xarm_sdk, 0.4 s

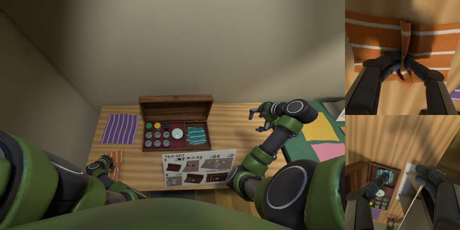R 446 -422 372, 0 0 -100, -88 -47 0, 50, tips 0 -34 146, 12 33 147, -12 33 147. L 245 436 18, 0 0 -100, 99 12 0, 0, tips 0 10 145, 12 -7 147, -12 -7 147. Base. Head 3 60. Camera 98 2 1030, 50 3 -87, 5 -100 0
right.set_servo_cartesian([446.3, -422.2, 372.2, 180.0, 0.2, -62.0])
right.set_gripper_position(335)
right.move_thumb(0.0, -34.2, 145.9)
right.move_index(11.5, 32.6, 146.7)
right.move_middle(-11.5, 32.6, 146.7)
left.set_servo_cartesian([244.7, 435.9, 18.0, 179.9, 0.0, 96.8])
left.set_gripper_position(0)
left.move_thumb(0.0, 9.6, 145.4)
left.move_index(11.5, -7.5, 146.7)
left.move_middle(-11.5, -7.1, 146.5)
base.move(0.0, 0.0, 0.0)
head.move(2.9, 60.2)

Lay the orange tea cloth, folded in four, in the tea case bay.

right.set_servo_cartesian([446.6, -421.8, 372.2, 179.9, 0.1, -62.0])
right.set_gripper_position(339)
right.move_thumb(0.0, -34.4, 145.9)
right.move_index(11.5, 32.3, 146.8)
left.set_servo_cartesian([244.5, 435.3, 24.9, 180.1, 0.1, 96.8])
left.move_thumb(0.0, -18.0, 129.9)
left.move_index(11.5, 13.1, 136.2)
left.move_middle(-11.5, 12.7, 136.0)
base.move(0.0, -0.1, 0.0)
head.move(3.0, 60.2)
